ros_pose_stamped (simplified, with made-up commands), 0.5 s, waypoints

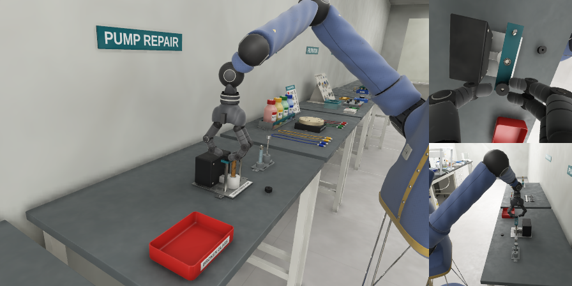R 739 76 951, 0 0 -100, -97 25 0, 27, tips 0 -26 159, 15 24 160, -15 24 160. Camera 623 958 1289, 17 -94 -31, -98 -19 4
pose: {position: {x: 0.7389, y: 0.0757, z: 0.9512}, orientation: {x: -0.611, y: 0.791, z: 0.001, w: 0.003}}
gripper: {position: 0.0274}
thumb: {thumb_x: 0.0000, thumb_y: -0.0259, thumb_z: 0.1588}
index: {index_x: 0.0152, index_y: 0.0243, index_z: 0.1598}
middle: {middle_x: -0.0152, middle_y: 0.0237, middle_z: 0.1604}

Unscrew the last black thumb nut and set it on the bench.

pose: {position: {x: 0.7366, y: 0.0735, z: 0.9502}, orientation: {x: -0.146, y: 0.989, z: -0.001, w: 0.003}}
gripper: {position: 0.0275}
thumb: {thumb_x: 0.0000, thumb_y: -0.0258, thumb_z: 0.1583}
index: {index_x: 0.0152, index_y: 0.0237, index_z: 0.1601}
middle: {middle_x: -0.0152, middle_y: 0.0236, middle_z: 0.1605}
